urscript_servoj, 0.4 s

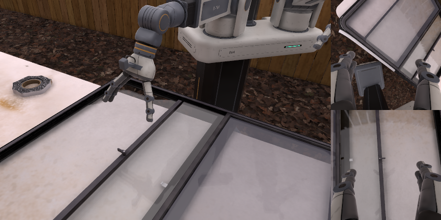R joints 52 93 32 -1 -65 86, 397 -616 172, 27 -38 -89, -75 -66 5, 126, tips 0 -75 146, 12 74 147, -12 74 147. L joints -19 114 25 14 -92 105, 499 -50 327, 27 -34 -90, -18 -94 30, 126, tips 0 75 145, 12 -74 147, -12 -74 147. Torso joints 657. Camera 992 -687 588, -78 24 -58, 27 96 3
servoj([0.9013, 1.6201, 0.032, -0.0206, -1.1368, 1.5054]) # right
rq_move(0) # right
set_thumb([0.000, -0.075, 0.146]) # right
set_index([0.012, 0.074, 0.147]) # right
set_middle([-0.012, 0.074, 0.147]) # right
servoj([-0.3395, 1.9875, 0.025, 0.2381, -1.6016, 1.8270]) # left
rq_move(0) # left
set_thumb([0.000, 0.075, 0.145]) # left
set_index([0.012, -0.074, 0.147]) # left
set_middle([-0.012, -0.074, 0.147]) # left
set_torso([0.657])

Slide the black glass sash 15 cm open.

halt
